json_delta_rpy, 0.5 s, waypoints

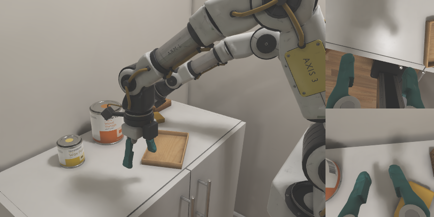R 715 -42 70, 73 15 -67, 20 -98 0, 28. L 446 253 109, 0 0 -100, 0 -100 0, 72. Camera 51 668 483, 57 -72 -40, -79 -62 0

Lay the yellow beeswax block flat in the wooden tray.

{"right": {"position": {"x": -27.5, "y": -21.7, "z": 10.0}, "rotation": {"roll": -0.2, "pitch": 7.1, "yaw": -16.7}, "grip": 0.69}, "left": {"position": {"x": 0.0, "y": -0.1, "z": -0.5}}}
